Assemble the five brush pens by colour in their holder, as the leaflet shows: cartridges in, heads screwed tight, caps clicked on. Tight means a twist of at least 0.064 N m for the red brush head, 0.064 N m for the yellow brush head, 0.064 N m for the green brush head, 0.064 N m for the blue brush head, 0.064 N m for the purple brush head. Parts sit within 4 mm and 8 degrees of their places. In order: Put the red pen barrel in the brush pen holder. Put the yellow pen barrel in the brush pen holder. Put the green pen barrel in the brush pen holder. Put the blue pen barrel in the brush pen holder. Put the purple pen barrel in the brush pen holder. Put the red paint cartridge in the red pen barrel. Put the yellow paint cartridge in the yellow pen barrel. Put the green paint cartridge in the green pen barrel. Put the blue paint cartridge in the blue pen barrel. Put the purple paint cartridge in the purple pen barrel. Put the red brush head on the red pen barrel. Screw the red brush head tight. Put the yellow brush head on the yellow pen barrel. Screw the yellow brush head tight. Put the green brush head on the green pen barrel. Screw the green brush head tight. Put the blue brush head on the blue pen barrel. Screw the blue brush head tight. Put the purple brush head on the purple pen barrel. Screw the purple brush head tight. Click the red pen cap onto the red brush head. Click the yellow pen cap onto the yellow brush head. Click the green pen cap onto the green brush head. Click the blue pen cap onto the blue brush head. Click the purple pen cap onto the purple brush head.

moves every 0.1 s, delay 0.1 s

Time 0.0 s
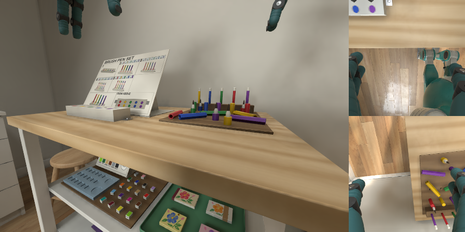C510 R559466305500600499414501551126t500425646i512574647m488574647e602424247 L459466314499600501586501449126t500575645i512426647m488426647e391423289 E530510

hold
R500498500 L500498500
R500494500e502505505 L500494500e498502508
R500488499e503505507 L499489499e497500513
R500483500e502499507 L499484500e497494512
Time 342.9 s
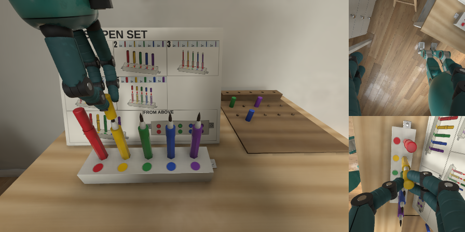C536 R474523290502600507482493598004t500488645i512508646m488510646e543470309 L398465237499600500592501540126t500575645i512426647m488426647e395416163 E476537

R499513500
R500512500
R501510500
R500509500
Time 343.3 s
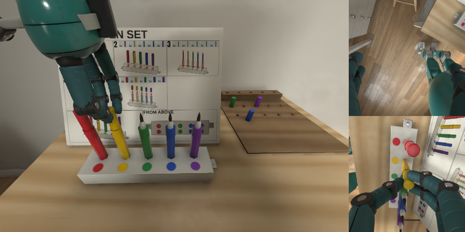C536 R473528290502600507482493598004t500489645i512508646m488510646e543473309 L398465237499600500592501540126t500575645i512426647m488426647e395416163 E476537

R500511500e500502500
R501510500
hold
R501502501
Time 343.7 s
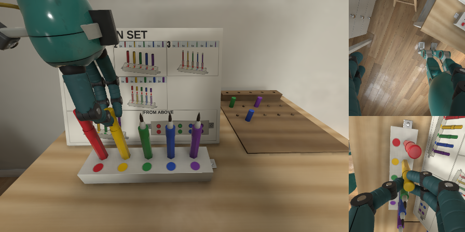C536 R473530290502600507482493598003t500489644i512508645m488509646e543474309 L397465237499600500592501540126t500575645i512426647m488426647e395416163 E476537

R501498501
R501495501
R500493500
R500494500
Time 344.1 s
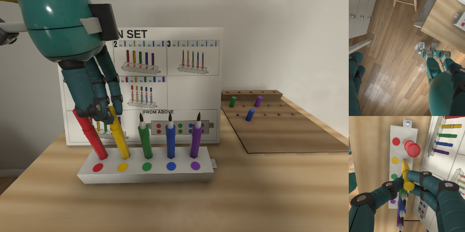C536 R474529291502600507482493598003t500488644i512508645m488509646e543473309 L397465237499600500592501540126t500575645i512426647m488426647e395416163 E476537

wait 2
R500500500
hold
R500502499
R500504500
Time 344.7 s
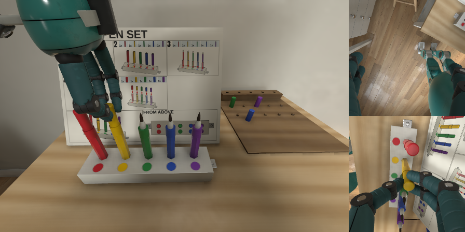C536 R474528291502600507482493598003t500488644i512508645m488509646e543472309 L398465237499600500592501540126t500575645i512426647m488426647e395416163 E476537

R500505500
R500504500
R500503500
R500501500
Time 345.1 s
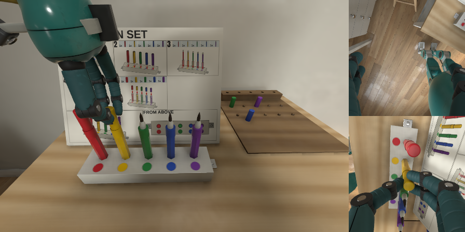C536 R474530290502600507482493598003t500488644i512508645m488509646e543473309 L398465237499600500592501540126t500575645i512426647m488426647e395416163 E476537

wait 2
Rt500507497i500495498m500494498
Rt500499500i500499500m500499500
Rt500499500i500501500m500501500
Rt500498500i500503500m500503500
Rt500497500i500504500m500504500
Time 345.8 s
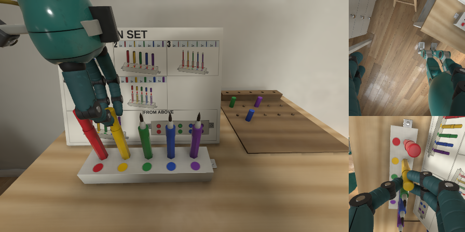C536 R474530290502600507482493598006t500486645i512508646m488510646e543473309 L398465237499600500592501540126t500575645i512426647m488426647e395416163 E476537

Rt500493500i500510500m500509500
Ri500512501m500510500
Ri500512501m500509500
Rt500498501i500505501m500504501
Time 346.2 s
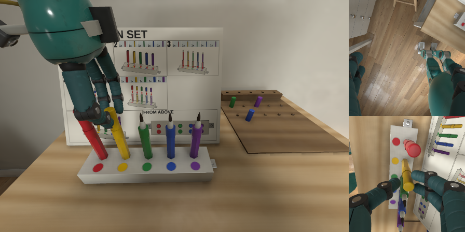C536 R474530290502600507482493598017t500482645i512515645m488516646e543473309 L398465237499600500592501540126t500575645i512426647m488426647e395416163 E476537

Ri500500501m500500501
R500493500i500498500
R500482500
R504473500
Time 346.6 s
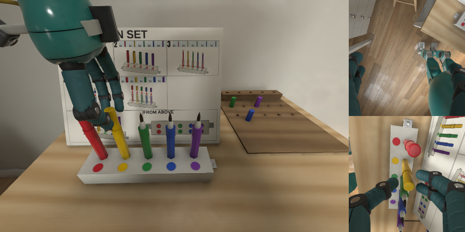C536 R474529290502600507482493598026t500479646i512521647m488521647e543473309 L398465237499600500592501540126t500575645i512426647m488426647e395416163 E476537

R511471500
R526479501
R547496503
R562509504
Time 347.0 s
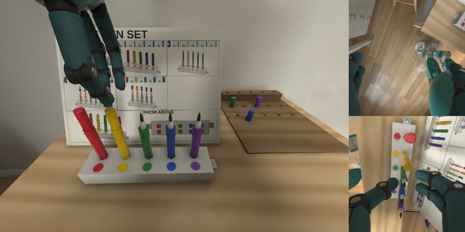C536 R479518291502600507482493598025t500479646i512521646m488521647e548467310 L397465237499600500592501540126t500575645i512426647m488426647e395416163 E476537

R567512503
R566512503
R566513503e572496487
R565513505
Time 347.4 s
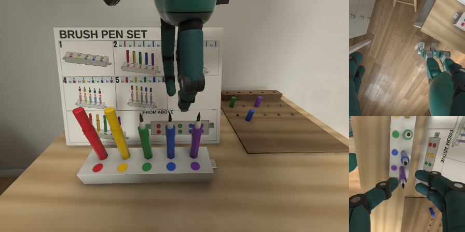C536 R506522292502600507482493598025t500479646i512521646m488521647e576469310 L398465237499600500592501540126t500575645i512426647m488426647e395416163 E476537

R565513507499500500500
R563515513
R559517523
R552519534499500500500
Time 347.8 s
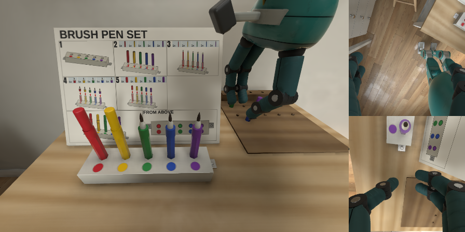C536 R534528295501600506482494598025t500479646i512521646m488521647e608465298 L398465237499600500592501540126t500575645i512426647m488426647e395416163 E476537

R543521544498500500500
R534522552
R528523557499500500500
R521520560499500500500
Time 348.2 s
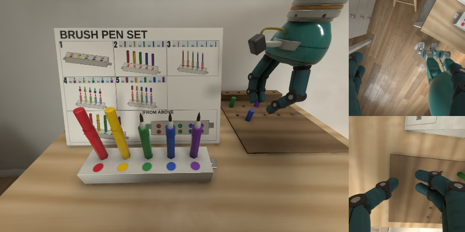C536 R552536309501600504482496598025t500479646i512521646m488521647e621460286 L398465237499600500592501540126t500575645i512426647m488426647e395416163 E476537

R514516562499500500500e485514515
R504509563499499500500e477516521
R493502562499499501500e468517526
R488504549499500501500
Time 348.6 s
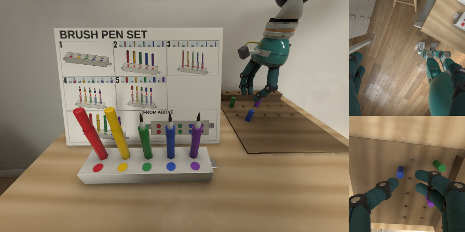C536 R560544338500600501482499598025t500479646i512521646m488521647e616466292 L398465237499600500592501540126t500575645i512426647m488426647e395416163 E476537

R490512528
R495515511
R498508503
hold
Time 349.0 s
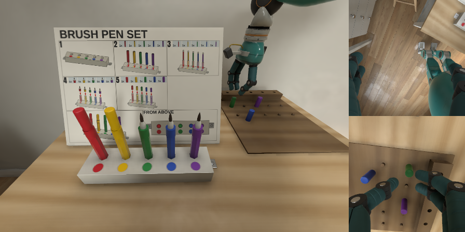C536 R557548352500600500482500598025t500479646i512521646m488521647e606472298 L398465237499600500592501540126t500575645i512426647m488426647e395416163 E476537

hold
hold
hold
R500508500
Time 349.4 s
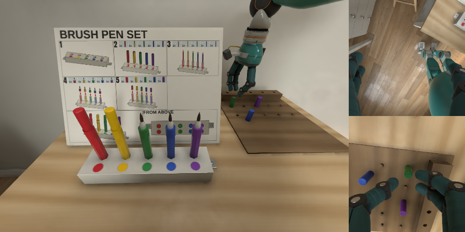C536 R557548353500600500482500598025t500479646i512521646m488521647e606473298 L398465237499600500592501540126t500575645i512426647m488426647e395416163 E476537

R500515500
R500518500
R500516500
R499513500
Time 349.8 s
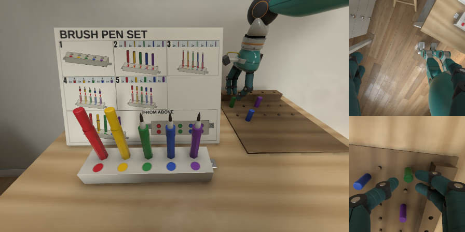C536 R557553353499600500482500598025t500479646i512521646m488521647e605475299 L398465237499600500592501540126t500575645i512426647m488426647e395415163 E476537

R499509500
R501505500
hold
hold
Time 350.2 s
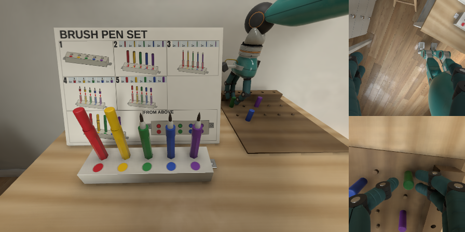C536 R557557353499600500482500598025t500479646i512521646m488521647e604477299 L398465237499600500592501540126t500575645i512426647m488426647e395416163 E476537

hold
Rt500505500i500496500m500495499
Rm500494499
Rt500505500i500495500m500494500
Rt500505500i500495500m500495500
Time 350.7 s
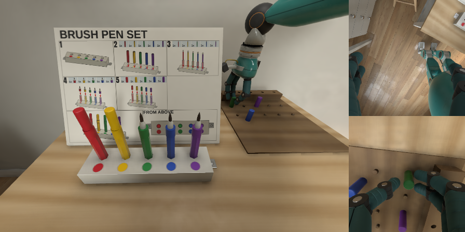C536 R557558353500600500482499598019t500482646i512518646m488517647e605477299 L398465237499600500592501540126t500575645i512426647m488426647e395416163 E476537

Rt500505500i500495500m500495500
Rt500505500i500495500m500495500
Rt500506500i500495500m500495500
Rt500503498i500498499m500498499
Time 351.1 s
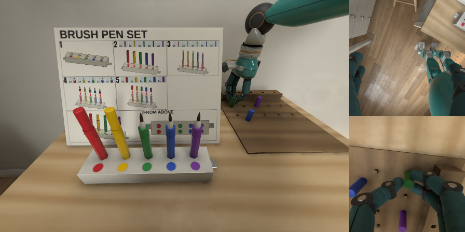C536 R557558353500600500482499598010t500487646i512513647m488513647e605477299 L398465237499600500592501540126t500575645i512426647m488426647e395416163 E476537

Rt500509495i500494497m500494497
Rt500515493i500489495m500489495
R499499500t500515493i500488495m500488495
R499494500i500488495m500488495
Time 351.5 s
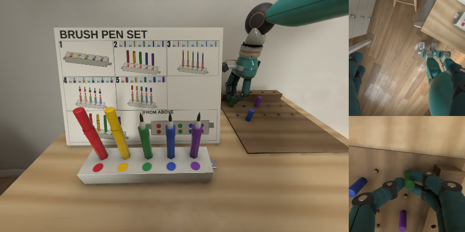C536 R557558353500600500482500598005t500489645i512512646m488511646e605477299 L398465237499600500592501540126t500575645i512426647m488426647e395416163 E476537

R500487500
R500478499i500488495
R499469497
R498460489
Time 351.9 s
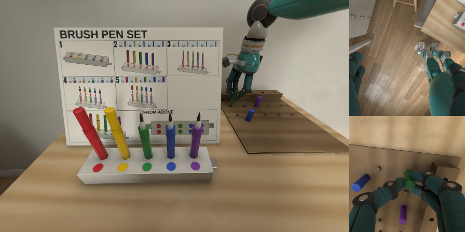C536 R557552352500600501482499598004t500490645i512512646m488511646e606475298 L398465237499600500592501540126t500575645i512426647m488426647e395416163 E476537

R498454480
R496452470
R493454462499500499500e515471488
R489459455
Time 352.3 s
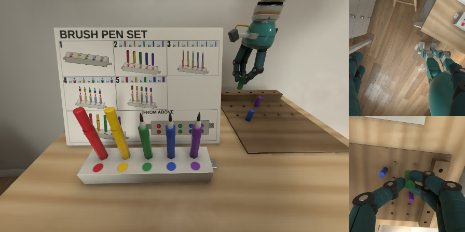C536 R556534344500600501482499598004t500490645i512512646m488511646e612465295 L398465237499600500592501540126t500575645i512426647m488426647e395416163 E476537

R485466451
R480477448
R475485447
R469490448
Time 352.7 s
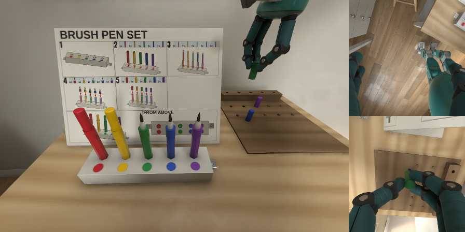C536 R550519324501600501482499598004t500490645i512512646m488511646e616456290 L398465237499600500592501540126t500575645i512426647m488426647e395415163 E476537

R462493452499500500500
R454495461
R447496468
R443496477e442509531
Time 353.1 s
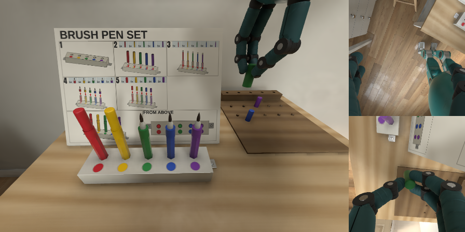C536 R534516304501600501482499598004t500490645i512512646m488511646e607458297 L398465237499600500592501540126t500575645i512426647m488426647e395415163 E476537

R440495482499500500500e436506528
R440495485e434505521
R441496485e435504514
R443497486
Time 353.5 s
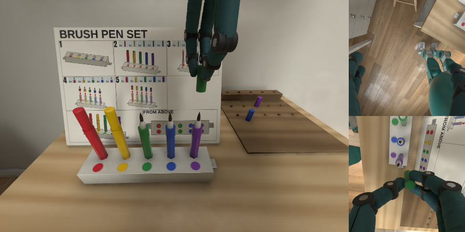C536 R512514297501600500482500598004t500490645i512512646m488511646e581461309 L398465237499600500592501540126t500575645i512426647m488426647e395415163 E476537

R448501487
R465508491
R483514496
R495511499
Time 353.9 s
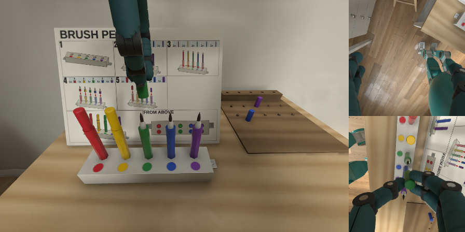C536 R487514291502600500482500598004t500490645i512512646m488511646e558463311 L397465237499600500592501540126t500575645i512426647m488426647e395415163 E476537

hold
hold
hold
R501502500502500501500
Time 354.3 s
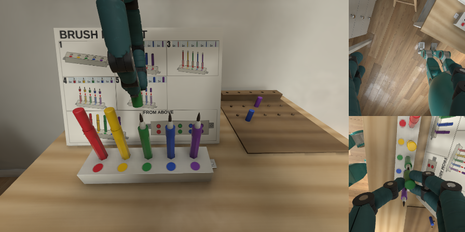C536 R486517290501600500482500598004t500490645i512512646m488511646e557465311 L397465237499600500592501540126t500575645i512426647m488426647e395415163 E476537

R501505499505500501500
R501507499505500501500
R500507499504500501500
R501508500
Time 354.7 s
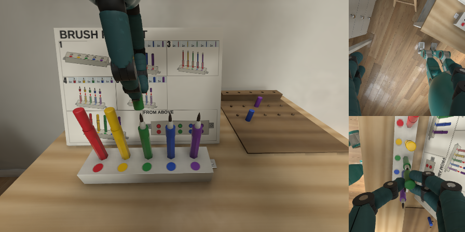C536 R486519290500600505482495598004t500490645i512512646m488511646e557465311 L398465237499600500592501540126t500575645i512426647m488426647e395415163 E476537

R500510500t500513494i500488495m500487494
R500513500
R500515500
R500515500
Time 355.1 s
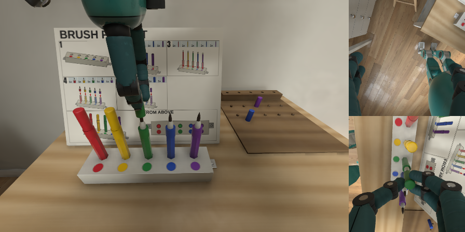C536 R486523290499600507482493598004t500490645i512512646m488510646e557467311 L398465237499600500592501540126t500575645i512426647m488426647e395415163 E476537

R500513500
R500512500
R500510500
R500509501
